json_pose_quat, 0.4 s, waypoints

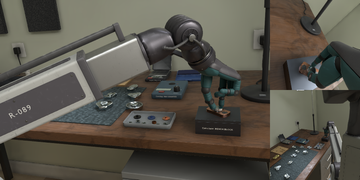R 506 -469 69, 0 1 -100, 81 -58 0, 2, tips 15 32 122, 17 61 122, 7 37 87, -9 32 79, -18 32 70. Base. Camera -171 -635 348, 81 50 -31, 49 -86 -10
{"arm": {"position": [0.506, -0.469, 0.069], "rotation": [0.003, -0.889, -0.458, -0.004], "gripper": 0.002, "thumb": [0.015, 0.032, 0.122], "index": [0.017, 0.061, 0.122], "middle": [0.007, 0.037, 0.087], "ring": [-0.009, 0.032, 0.079], "little": [-0.018, 0.032, 0.070]}, "base": [0.000, 0.000, 0.000]}

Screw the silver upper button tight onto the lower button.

{"arm": {"position": [0.506, -0.469, 0.066], "rotation": [0.007, -0.889, -0.458, -0.004], "gripper": 0.015, "thumb": [0.008, 0.025, 0.122], "index": [0.021, 0.070, 0.123], "little": [-0.018, 0.033, 0.069]}, "base": [0.001, 0.000, 0.000]}
